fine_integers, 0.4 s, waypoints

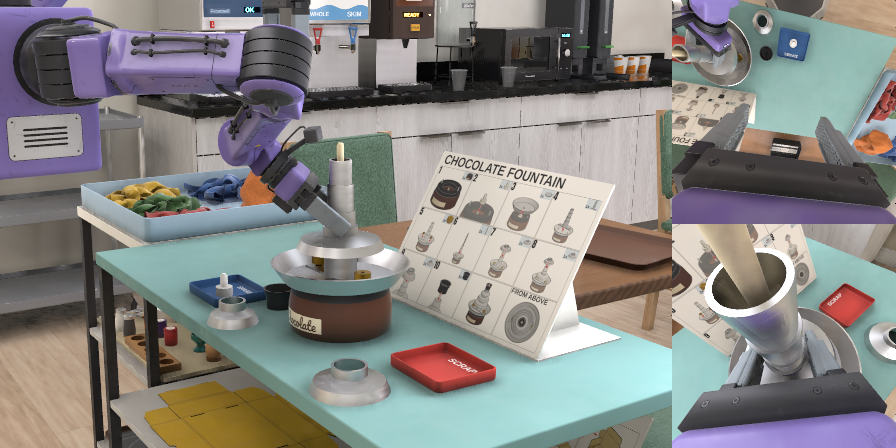R 500 -261 186, 62 -46 -64, -60 -80 0, 58. L 535 -11 462, 0 0 -100, 0 100 0, 94. Base. Camera -310 -1543 537, 51 83 -23, 85 -53 0
49966,-26096,18592,24966,-8245,11645,5776,53462,-1079,46207,4,31415,-4,9400,0,0,0

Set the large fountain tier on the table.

49941,-26069,33729,24969,-8235,11671,4667,53441,-1078,46225,-4,31413,-15,9400,2,0,0
